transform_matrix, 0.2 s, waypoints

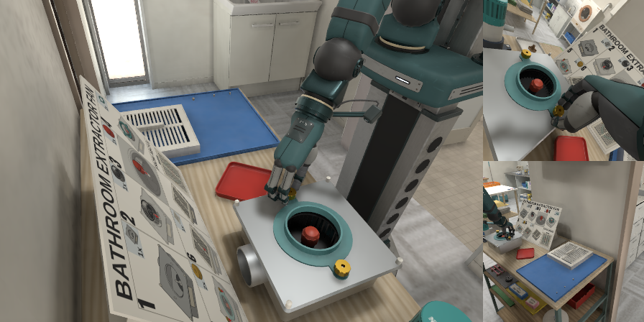R 559 239 100, 1 4 -100, 93 36 2, 27, tips 14 26 124, 21 68 125, 4 67 125. Base. Camera 837 544 496, -38 -67 -64, -89 45 5
matrix: -0.359 0.933 0.007 0.559 0.933 0.358 0.043 0.239 0.038 0.022 -0.999 0.100; gripper: 0.027; thumb: 0.014 0.026 0.124; index: 0.021 0.068 0.125; middle: 0.004 0.067 0.125
base: 0.000 0.000 0.000

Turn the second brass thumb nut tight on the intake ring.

matrix: -0.654 0.738 0.166 0.558 0.720 0.674 -0.162 0.241 -0.232 0.013 -0.973 0.100; gripper: 0.028; thumb: 0.014 0.026 0.125; middle: 0.004 0.068 0.125
base: 0.001 0.000 0.000
